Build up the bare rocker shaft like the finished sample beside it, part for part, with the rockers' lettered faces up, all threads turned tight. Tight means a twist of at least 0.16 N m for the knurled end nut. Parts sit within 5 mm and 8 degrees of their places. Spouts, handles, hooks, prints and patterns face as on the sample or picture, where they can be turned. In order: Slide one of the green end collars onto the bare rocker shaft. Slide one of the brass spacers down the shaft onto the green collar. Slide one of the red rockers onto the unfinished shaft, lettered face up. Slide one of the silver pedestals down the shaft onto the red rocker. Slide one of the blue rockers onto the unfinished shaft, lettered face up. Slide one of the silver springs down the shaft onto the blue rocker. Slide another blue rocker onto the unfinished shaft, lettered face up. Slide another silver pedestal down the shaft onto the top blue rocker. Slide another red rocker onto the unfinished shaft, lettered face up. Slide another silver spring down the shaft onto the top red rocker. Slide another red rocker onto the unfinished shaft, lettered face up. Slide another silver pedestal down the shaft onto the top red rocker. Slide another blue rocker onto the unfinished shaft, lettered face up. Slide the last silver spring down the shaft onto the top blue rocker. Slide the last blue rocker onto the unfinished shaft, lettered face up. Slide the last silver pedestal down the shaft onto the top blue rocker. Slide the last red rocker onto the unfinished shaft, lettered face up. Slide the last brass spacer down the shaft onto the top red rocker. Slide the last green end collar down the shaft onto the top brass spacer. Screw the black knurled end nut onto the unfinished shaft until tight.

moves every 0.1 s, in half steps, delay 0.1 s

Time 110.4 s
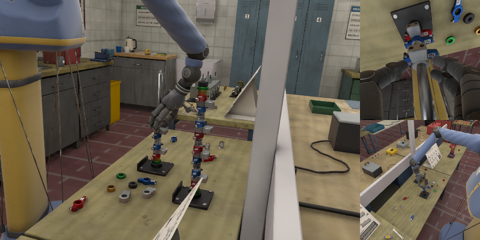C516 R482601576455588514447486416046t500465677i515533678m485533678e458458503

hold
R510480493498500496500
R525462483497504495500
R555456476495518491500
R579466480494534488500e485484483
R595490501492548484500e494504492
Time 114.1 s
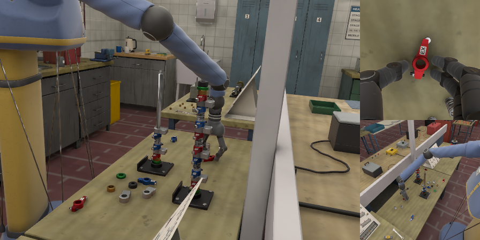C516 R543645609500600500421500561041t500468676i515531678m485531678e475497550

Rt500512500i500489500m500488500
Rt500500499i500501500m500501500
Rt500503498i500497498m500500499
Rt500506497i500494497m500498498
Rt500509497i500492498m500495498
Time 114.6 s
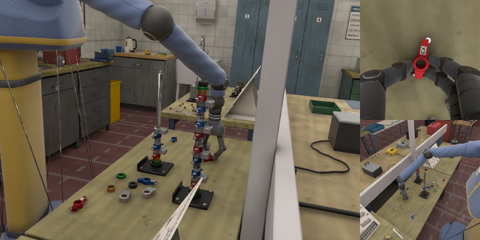C516 R543645609500600500421500561024t500476676i515525678m485521678e475497550

hold
Ri500492498m500495499
Ri500491498
hold
Rt500508498
hold
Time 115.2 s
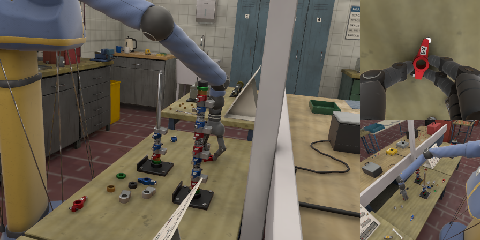C516 R543645609500600500421500561021t500478676i515524678m485519677e475497550

R498488501
R496478502
R493460499499498498500
R484444495500496500500
R468416485500494500500e498446447
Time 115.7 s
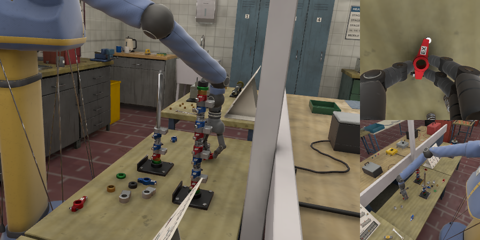C516 R542641609500600500420500560021t500478676i515524678m485519677e475495547

R456394480500490500500e495432433
R444382474500486500500e487426421
R438380475501486502500e481430422
R437376474499484503500e475430425
R437376474499482503500e474430432
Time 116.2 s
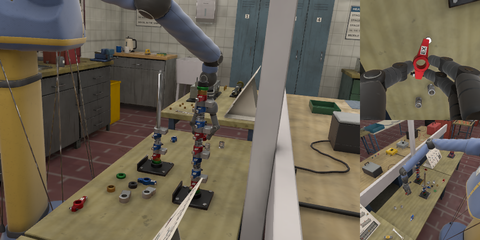C516 R532618604502600500416501554021t500478676i515524678m485519677e471477527

R438376475500482504500e472428436
R441376476500482504500e474426444
R442376474499482503500
R439376473499480503500
R439376473499482503500t500508497i500490497
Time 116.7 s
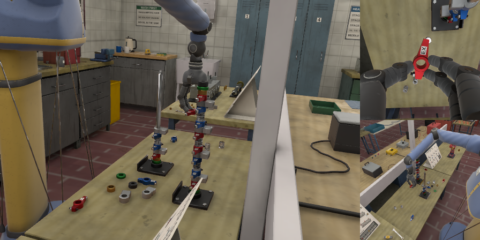C516 R515583596502600500408502538021t500478676i515524678m485519677e463457509

R439376473499482503500
R438376471500484504500e457432455
R438380471500486504500e453432452
R435386470499488503500
R437396469499490503500
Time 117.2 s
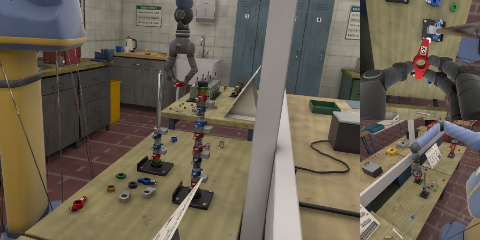C516 R499551588501600501403501523021t500478676i515524678m485519677e451440495

R444422474499494503500e456444471
R457446482e464430482
R476472492e478452493
Re492484497
hold
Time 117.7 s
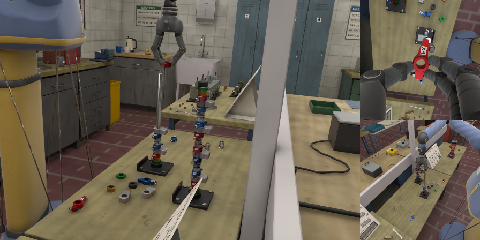C516 R487533581501600501402501519021t500478676i515524678m485519677e440425487

hold
R479498490498496501500e484494486
R462498479498494501500e469492475
R462500479500496500500e467498474
R473504487e476508479
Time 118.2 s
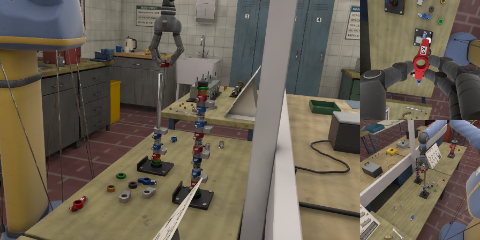C516 R484533579500600500401500516021t500478676i515524678m485519677e437423485

R488508495
R498512501
R499520503
R497524504
R496524502
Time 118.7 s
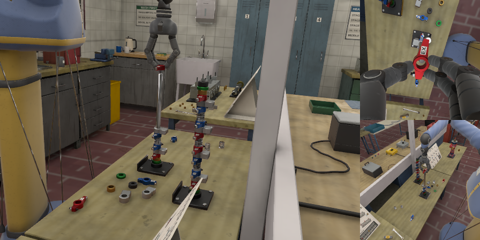C516 R481537577500600500401500516021t500478676i515524678m485519677e436425484

R496524502
R496532502
R499540503502500499500
R500540500512500501500
R499536498524500503500
